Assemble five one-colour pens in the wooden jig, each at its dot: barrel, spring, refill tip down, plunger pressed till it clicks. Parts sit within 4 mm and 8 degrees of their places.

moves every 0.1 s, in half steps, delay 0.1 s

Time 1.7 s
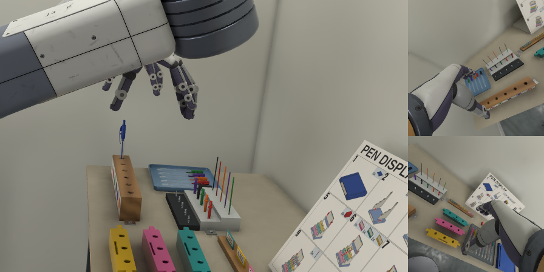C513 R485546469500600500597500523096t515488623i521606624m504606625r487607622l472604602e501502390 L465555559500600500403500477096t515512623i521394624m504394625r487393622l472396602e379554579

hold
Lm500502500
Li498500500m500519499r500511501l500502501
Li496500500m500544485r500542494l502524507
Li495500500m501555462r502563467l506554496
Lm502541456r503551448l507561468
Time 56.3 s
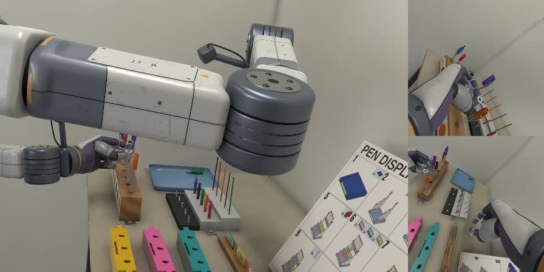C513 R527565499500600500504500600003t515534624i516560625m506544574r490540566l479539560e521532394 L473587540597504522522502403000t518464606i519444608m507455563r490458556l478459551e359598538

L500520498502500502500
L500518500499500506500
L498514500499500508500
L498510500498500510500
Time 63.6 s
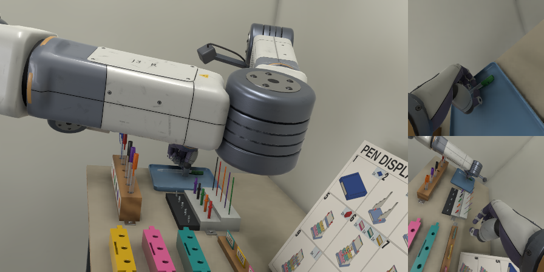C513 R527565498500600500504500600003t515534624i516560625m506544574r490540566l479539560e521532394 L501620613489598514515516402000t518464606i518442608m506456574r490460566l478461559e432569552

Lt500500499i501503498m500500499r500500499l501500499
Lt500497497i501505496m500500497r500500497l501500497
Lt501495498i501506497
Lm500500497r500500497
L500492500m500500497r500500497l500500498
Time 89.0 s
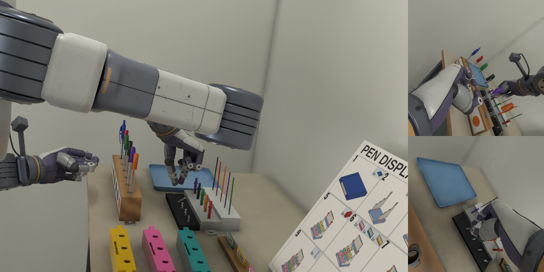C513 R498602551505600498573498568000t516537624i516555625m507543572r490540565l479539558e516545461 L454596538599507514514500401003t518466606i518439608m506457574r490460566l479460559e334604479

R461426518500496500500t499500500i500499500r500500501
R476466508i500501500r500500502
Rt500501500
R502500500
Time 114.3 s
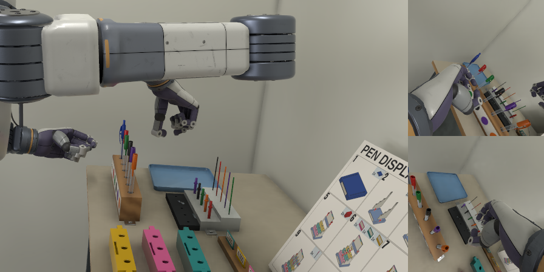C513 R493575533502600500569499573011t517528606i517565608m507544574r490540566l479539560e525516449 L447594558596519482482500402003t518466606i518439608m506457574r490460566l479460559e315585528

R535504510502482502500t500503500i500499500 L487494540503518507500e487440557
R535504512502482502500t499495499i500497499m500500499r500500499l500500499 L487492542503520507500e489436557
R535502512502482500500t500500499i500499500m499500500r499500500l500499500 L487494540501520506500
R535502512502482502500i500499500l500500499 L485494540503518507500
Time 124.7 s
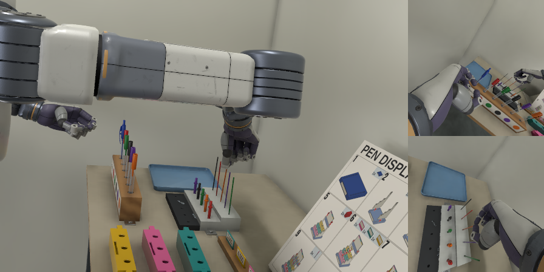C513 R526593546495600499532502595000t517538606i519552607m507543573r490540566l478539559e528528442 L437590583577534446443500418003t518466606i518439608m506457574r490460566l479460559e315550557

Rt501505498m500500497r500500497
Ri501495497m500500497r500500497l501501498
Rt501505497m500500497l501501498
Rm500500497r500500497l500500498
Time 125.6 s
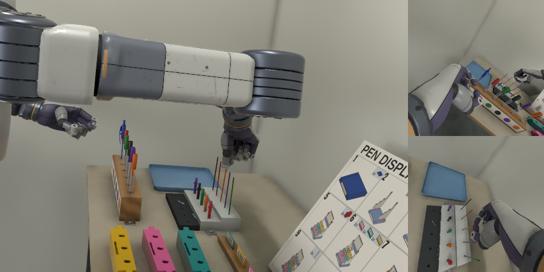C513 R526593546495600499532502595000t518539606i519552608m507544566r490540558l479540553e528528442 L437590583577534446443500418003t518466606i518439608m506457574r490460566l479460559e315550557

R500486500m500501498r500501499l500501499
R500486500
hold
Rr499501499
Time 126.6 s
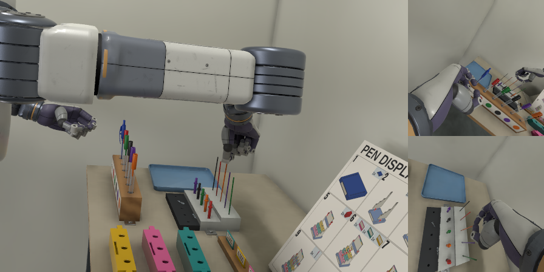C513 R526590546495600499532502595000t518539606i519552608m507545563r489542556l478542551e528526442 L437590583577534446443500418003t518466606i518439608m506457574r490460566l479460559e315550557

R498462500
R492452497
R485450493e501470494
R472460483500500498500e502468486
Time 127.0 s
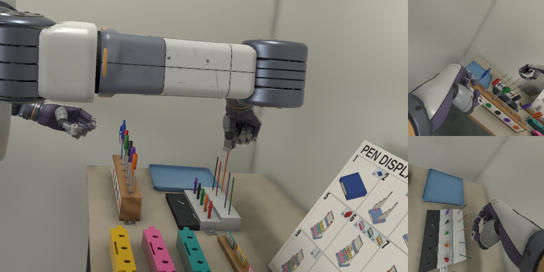C513 R526581546495600499532502595000t518539606i519552608m507545563r489542556l478542551e528523441 L437590584577534446443500418003t518466606i518439608m506457574r490460566l479460559e315550557

R460476475
R451494467501500496500
R449500467
R449506465501500496500
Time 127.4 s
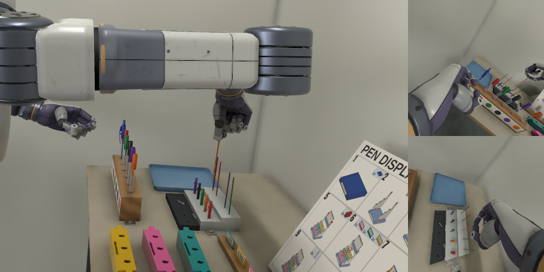C513 R518576542497600500532501595000t518539606i519552608m507545563r489542556l478542551e529519437 L437590584577534446443500418003t518466606i518439608m506457574r490460566l479460559e315550557

R451508467
R458506473500500498500
R467504478500500498500
R480502489
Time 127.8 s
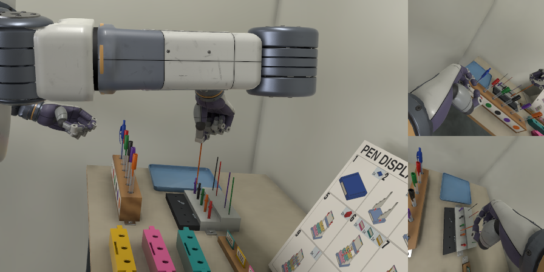C513 R509577535499600500533500595000t518539606i519552608m507545563r489542556l478542551e530519434 L437590583577534446443500418003t518466606i518439608m506457574r490460566l479460559e315550557

hold
hold
hold
hold
R503516496500500498500
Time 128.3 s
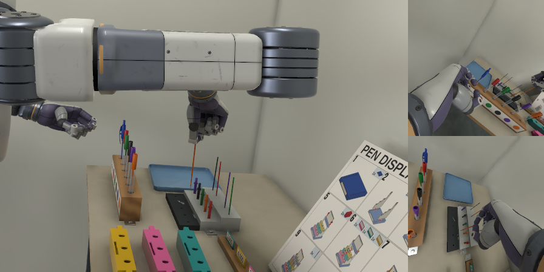C513 R506577534500600500533500595000t518539606i519552608m507545563r489542556l478542551e530519433 L437590584577534446443500418003t518466606i518439608m506457574r490460566l479460559e315550557

R507532493
R510546491499500496500e503512494
R510546491499500496500
R507542493501500496500
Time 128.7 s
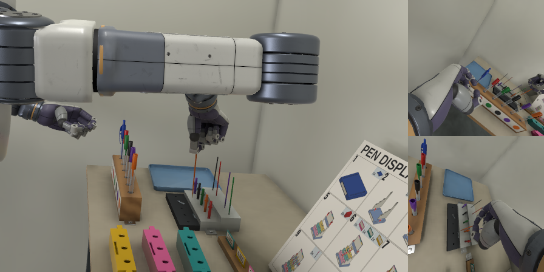C513 R508584532502600500532499595000t518539606i519552608m507545563r489542556l478542551e530521433 L437590583577534446443500418003t518466606i518439608m506457574r490460566l479460559e315550557

R507534493
R507524495500500498500
R506516499
hold
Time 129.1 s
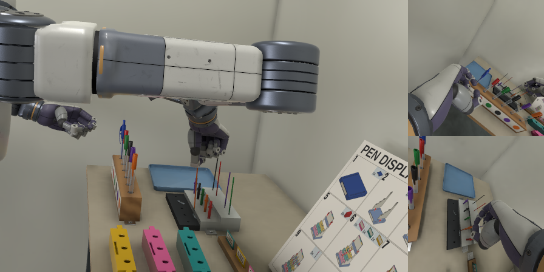C513 R509590531504600500532499595000t518539606i519552608m507545563r489542556l478542551e530524432 L437590583577534446443500418003t518466606i518439608m506457574r490460566l479460559e315550557

R500504500 L500500500
hold
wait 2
R502500500
R504502501
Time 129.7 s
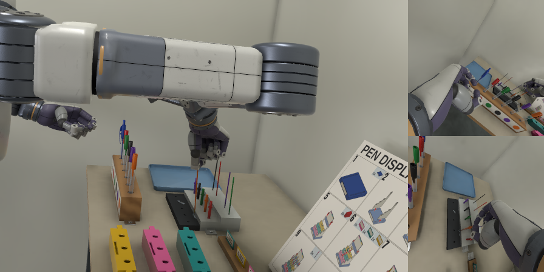C513 R510591531504600500532498595000t518539606i519552608m507545563r489542556l478542551e530525432 L437590583577534446443500418003t518466606i518439608m506457574r490460566l479460559e315550557

hold
R500504500
R500506500
R498506500
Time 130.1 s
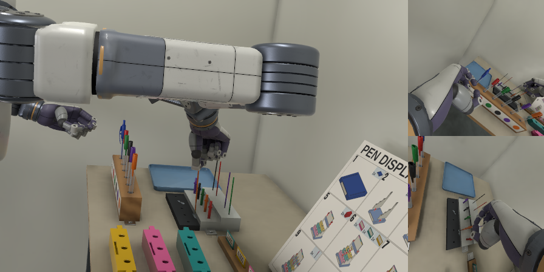C513 R510591531504600500532498595000t518539606i519552608m507545563r489542556l478542551e530525432 L437590583577534446443500418003t518466606i518439608m506457574r490460566l479460559e315550557

R498504500
R494500499
R494500497
R494500497
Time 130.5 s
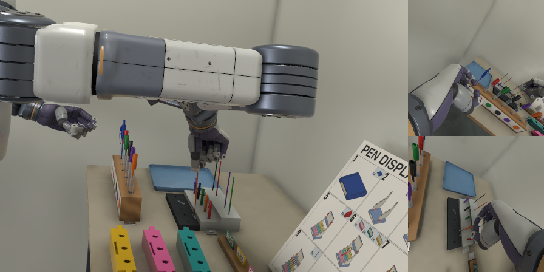C513 R510592531504600500532498595000t518539606i519552608m507545563r489542556l478542551e530525432 L437590583577534446443500418003t518466606i518439608m506457574r490460566l479460559e316550557

R494500497
R492500497
R492500497
R494500497
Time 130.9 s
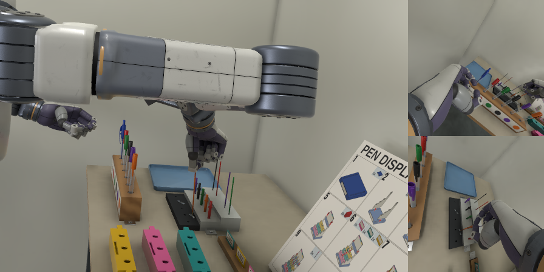C513 R508592531504600500532499595000t518539606i519552608m507545563r489542556l478542551e530525432 L437590583577534446443500418003t518466606i518439608m506457574r490460566l479460559e316550557

hold
hold
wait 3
R496500497
R495500495
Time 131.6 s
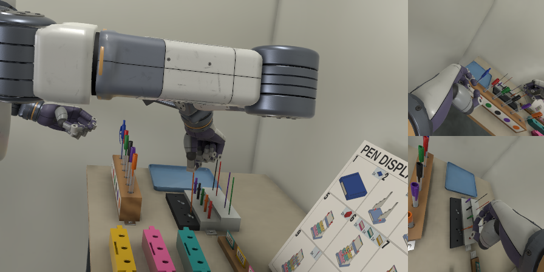C513 R507592530504600500532499595000t518539606i519552608m507545563r489542556l478542551e530526432 L437590583577534446443500418003t518466606i518439608m506457574r490460566l479460559e316550557

R493500495
R493500495t499505498i501494497
R493500495
R495500495
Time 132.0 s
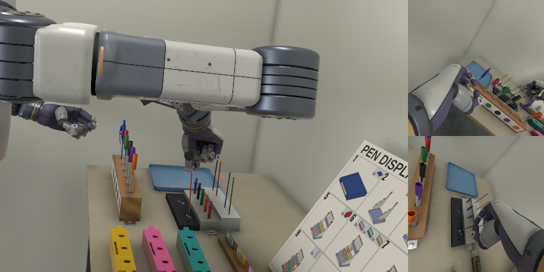C513 R506592529504600500532498595000t518539606i519552608m507545563r489542556l478542551e531526431 L437590583577534446443500418003t518466606i518439608m506457574r490460566l479460559e315550557

R495500495t500506497
R493500495
R493500493
R495500493
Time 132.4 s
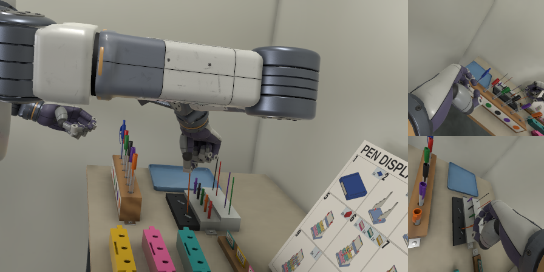C513 R505592528504600500532498595000t516538607i519551608m507545563r489542556l478542551e531526431 L437590583577534446443500418003t518466606i518439608m506457574r490460566l479460559e316550557

R495500493
R495498495
R498490498
R501480506
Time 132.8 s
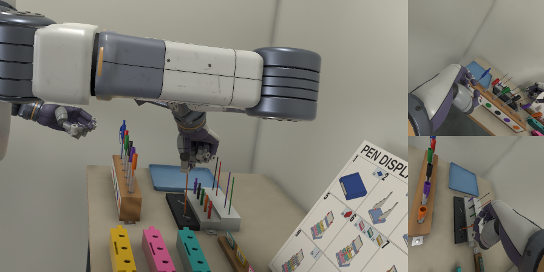C513 R504592527504600500532498595000t516538607i519551608m507545563r489542556l478542551e531526430 L437590583577534446443500418003t518466606i518439608m506457574r490460566l479460559e316550557

R500482526e496484522
R496488546e491486543
R493496564
R493500570
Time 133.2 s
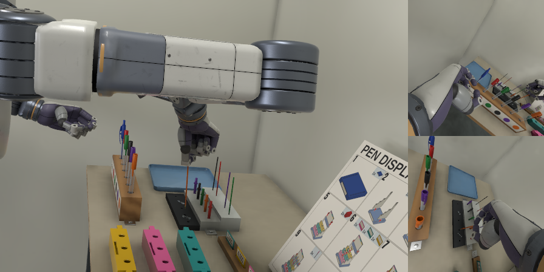C513 R504588531504600500532498595000t516538607i519551608m507545563r489542556l478542551e530523434 L437590583577534446443500418003t518466606i518439608m506457574r490460566l479460559e316549557

R490500573
R491502569
R493508554
R498512536
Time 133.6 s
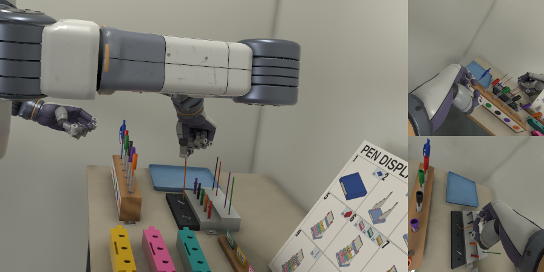C513 R502589545503600500532499595000t516538607i519551608m507545563r489542556l478542551e526524447 L437590583577534446443500418003t518466606i518439608m506457574r490460566l479460559e316550557

R501510516t501506497
hold
hold
hold
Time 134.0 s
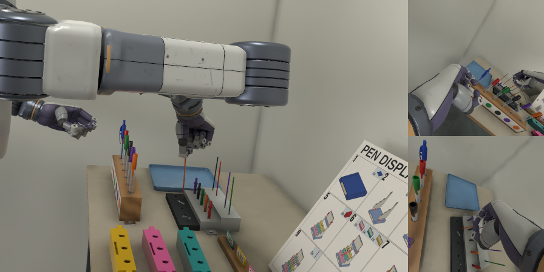C513 R502590550504600500532499595000t516538607i519551608m507545563r489542556l478542551e524526451 L437590583577534446443500418003t518466606i518439608m506457574r490460566l479460559e316550557

hold
R500504498
R499506494
R499508492
R499506494
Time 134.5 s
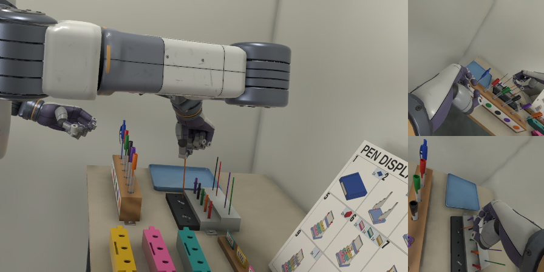C513 R502591550504600500532499595000t516538607i519551608m507545563r489542556l478542551e524526451 L437590583577534446443500418003t518466606i518439608m506457574r490460566l479460559e316550557

R497504493
R495502493
R493500493e503492496
R493500493t502507497
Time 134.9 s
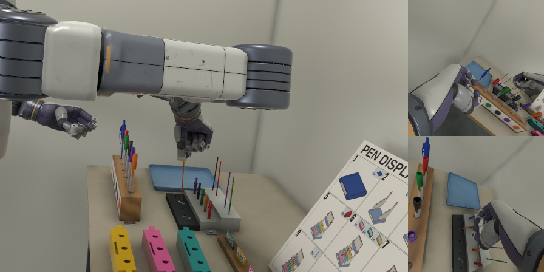C513 R501592548504600500532499595000t516538607i519551608m507545563r489542556l478542551e525527450 L437590583577534446443500418003t518466606i518439608m506457574r490460566l479460559e316550557

R493498493
R495500493
R495500493
R493500493
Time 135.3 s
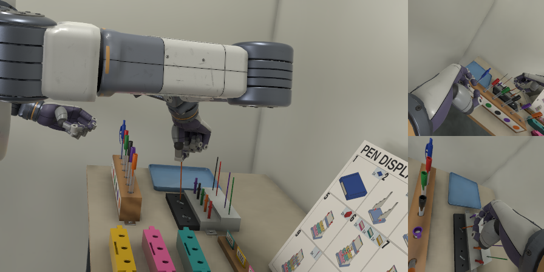C513 R500592547504600500532498595000t517539607i519552608m507545563r489542556l478542551e525526449 L437590583577534446443500418003t518466606i518439608m506457574r490460566l479460559e315550557

R493500491
R493500493
hold
R498500498
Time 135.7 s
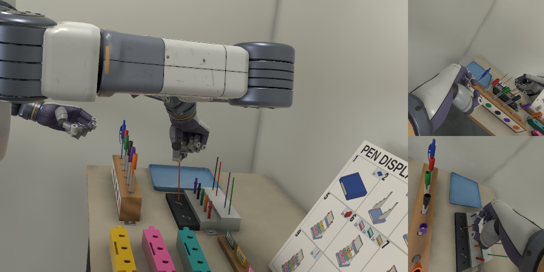C513 R499592545504600500532498595000t517539607i519552608m507545563r489542556l478542551e525526448 L437590583577534446443500418003t518466606i518439608m506457574r490460566l479460559e316550557

hold
hold
hold
R500488502
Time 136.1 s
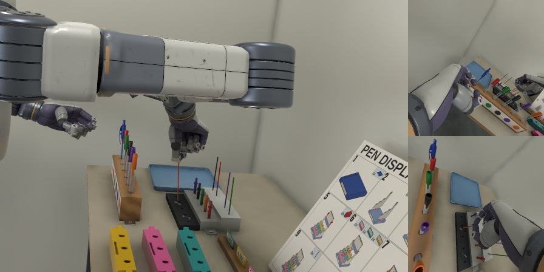C513 R498592545504600500532498595000t517539607i519552608m507545563r489542556l478542551e525526448 L437590583577534446443500418003t518466606i518439608m506457574r490460566l479460559e316550557

R502474502
R498452500
R495436495
R489424492e502456490
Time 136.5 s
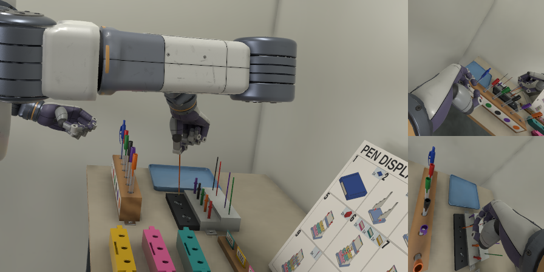C513 R498585545504600500532498595000t517539607i519552608m507545563r489542556l478542551e526524448 L437590583577534446443500418003t518466606i518439608m506457574r490460566l479460559e316550557

R487416490e499452492
R486414489e497448491
R482416487
R473422479497500504500
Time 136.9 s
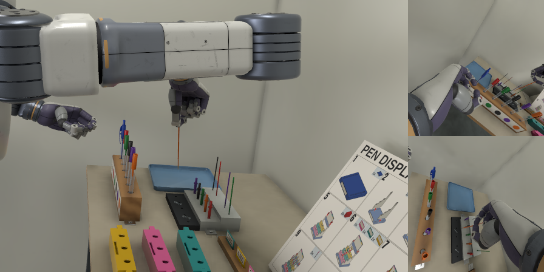C513 R496569543504600501532498595000t517539607i519552608m507545563r489542556l478542551e526515446 L437590583577534446443500418003t518466606i518439608m506457574r490460566l479460559e316550557

R464428470495500507500
R454450460494500509500
R445468452494498511500
R442486448492498511500e500482486
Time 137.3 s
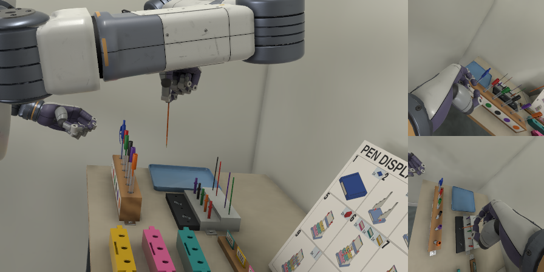C513 R488556536499600498532502595000t517539607i519552608m507545563r489542556l478542551e525508444 L437590583577534446443500418003t518466606i518439608m506457574r490460566l479460559e316550557

R444494448492500511500
R454502460495500507500
R468508474497500506500
R484508487
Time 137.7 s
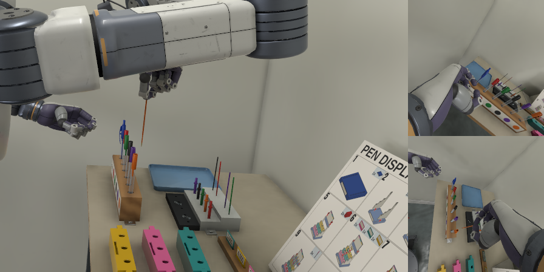C513 R478555528493600494532507595000t517539607i519552608m507545563r489542556l478542551e525505441 L437590583577534446443500418003t518466606i518439608m506457574r490460566l479460559e316550557

hold
hold
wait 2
R500510500
R500522500
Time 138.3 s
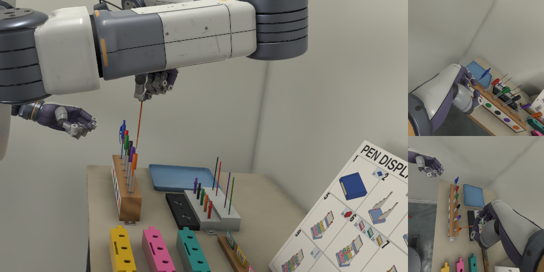C513 R476556526492599494532509594000t517539607i519552608m507545563r489542556l478542551e526506441 L437590583577534446443500418003t518466606i518439608m506457574r490460566l479460559e316550557

R498528500
R498528500
R500530502
R500532502
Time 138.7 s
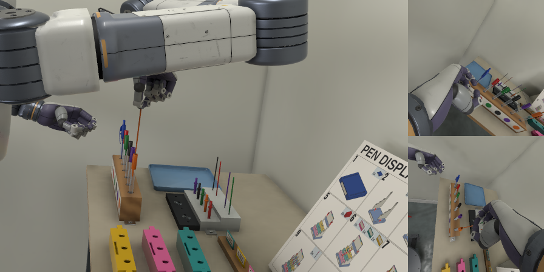C513 R476560526492599494531509595000t517539607i519552608m507545563r489542556l478542551e526508442 L437590583577534446443500418003t518466606i518439608m506457574r490460566l479460559e316550557

R500528502
R498524500
R500526500e502506500
R498532500
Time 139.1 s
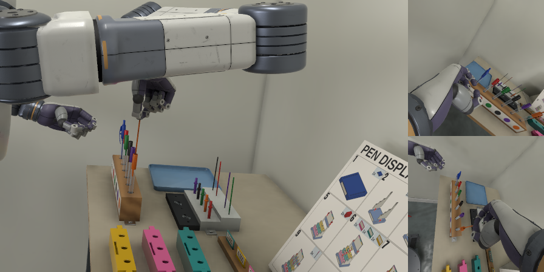C513 R476567526492599494532509595000t517539607i519552608m507545563r489542556l478542551e526511442 L437590583577534446443500418003t518466606i518439608m506457574r490460566l479460559e316550557

R500542502
R498550502
R500556502
R498554502
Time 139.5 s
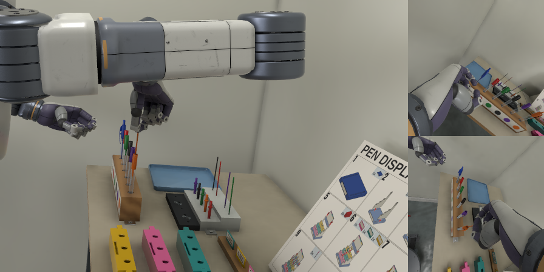C513 R475575526492599493532509595000t517539607i519552608m507545563r489542556l478542551e527515444 L437590583577534446443500418003t518466606i518439608m506457574r490460566l479460559e316550557

R498544502
R500532502
R500518500
hold
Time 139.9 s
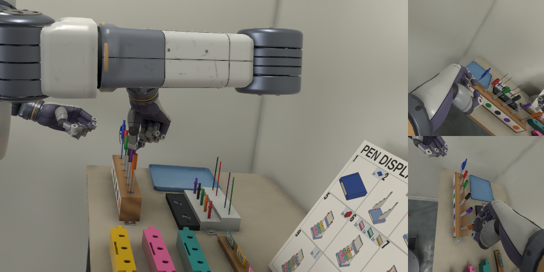C513 R475584527492599493531509595000t517539607i519551608m507545563r489542556l478542551e527520445 L437590583577534446443500418003t518466606i518439608m506457574r490460566l479460559e316550557

hold
hold
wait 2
R502500500500498502500
hold
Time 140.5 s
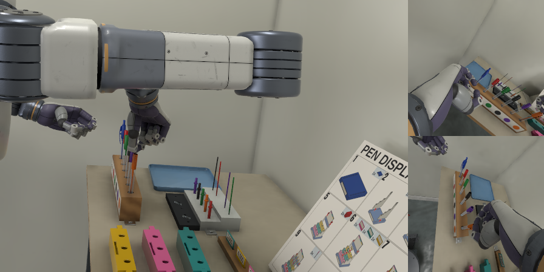C513 R475585527492599494531509595000t517539607i519551608m507545563r489542556l478542551e527521445 L437590583577534446443500418003t518466606i518439608m506457574r490460566l479460559e316550557

hold
R500502500
R500504500
R500506500
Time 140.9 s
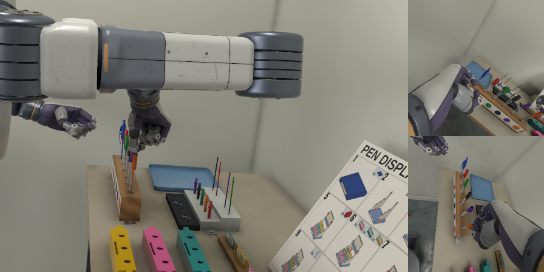C513 R475585527491599493531509595000t517539607i519551608m507545563r489542556l478542551e527521444 L437590583577534446443500418003t518466606i518439608m506457574r490460566l479460559e316550557

R498506500
hold
hold
hold
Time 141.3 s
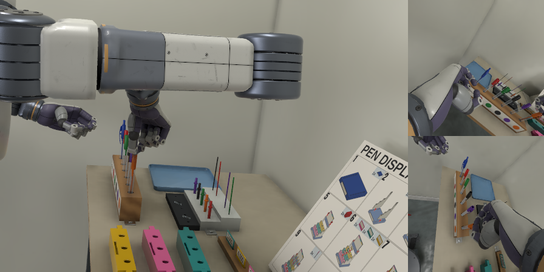C513 R475585527491599493531509595000t517539607i519551608m507545563r489542556l478542551e527522444 L437590583577534446443500418003t518466606i518439608m506457574r490460566l479460559e316550557

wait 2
Rt501504498i501497499
Rt500501500i500499500
Rt500498500i500502500
Rt500495500i499505500
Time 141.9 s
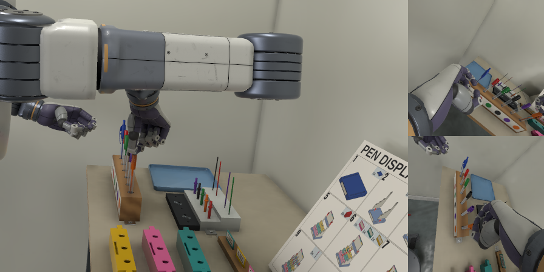C513 R475585527491599493531509595000t517538607i519551608m507545563r489542556l478542551e527522444 L437590583577534446443500418003t518466606i518439608m506457574r490460566l479460559e316550557

Ri499510500m500499503r500499502l500499501
Ri498510500m500499506r501497503l500500503
Ri499508500r500499506l500499504
Ri499504500m499500506r500499504l501497504
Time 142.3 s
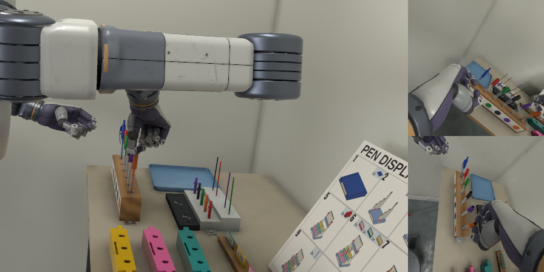C513 R475586527491599493531509595003t517534607i518560608m507544566r490541558l478541552e527522444 L437590583577534446443500418003t518466606i518439608m506457574r490460566l479460559e316550557

Ri500500501m499500506r500500503l501498504
Rt500500499i500497500r500500502l501499504
Rr500500502
Rr500500502
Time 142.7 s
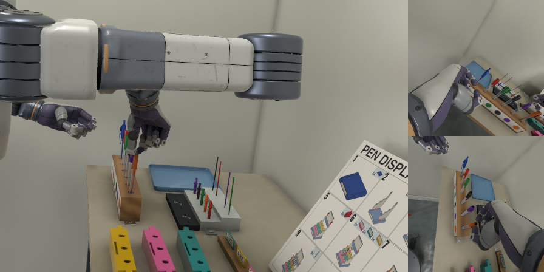C513 R475586527491599493531509595005t517533607i518563608m506543573r490540563l479539558e527522444 L437590583577534446443500418003t518466606i518439608m506457574r490460566l479460559e316550557

Rr500500502
R502496500i500499500m500500501r500500502 L500498500
R503480496e501480494 L500486498503496505500
R506460489 L503474496505490507500
R512442478 L505464493505488509500
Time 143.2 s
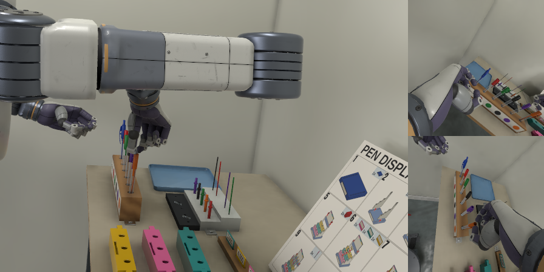C513 R475584527491599493531509595003t517534606i518561608m506543574r490540566l479539559e527521444 L437590583577535447444500417003t518466606i518439608m506457574r490460566l479460559e315549558

R519434469500498500500 L505464493505488509500
R524436467500496500500 L505464495505490509500
R526454468500492500500 L505472497505492507500
R527470470500490498500 L502478498503492505500
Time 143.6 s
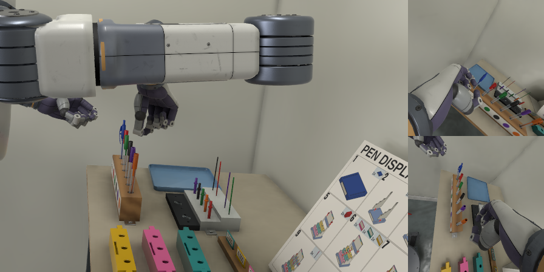C513 R479572521492599494530509595003t517534606i518561608m506543574r490540566l479539559e529514436 L438583583579542455450500413003t518466606i518439608m506457574r490460566l479460559e314538559

R528480468500488498500 L500482498503492505500
R528480468502488498500e507494444 L503480496503494505500
R530482466502486500500e506494440 L503478496503494505500
R537484460502482498500 L503476496503492507500
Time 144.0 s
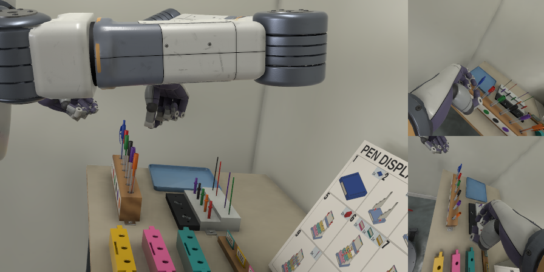C513 R484567515493600494522507597003t517534606i518561608m506543574r490540566l479539559e530513426 L439578582580545460455500411003t518466606i518439608m506457574r490460566l479460559e315530561

R546486453500478498500 L502474498503490509500
R553488448502476498500 L505470497505490509500e502468500
R563486435502470498500 L505464495504488511500e500476498
R574484423505464497500 L505458495504484513500e500480498
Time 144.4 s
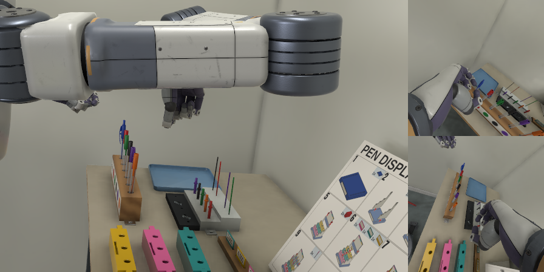C513 R493564506495600494508506599003t517534606i518561608m506543574r490540566l479539559e531514410 L440573582580550466461500408003t518466606i518439608m506457574r490460566l479460559e316523562

R581480416505460497500 L505458493504486513500
R583482414505460497500 L505468493502490511500
R580482418505460497500 L503482496501494506500
R576484423505462497500
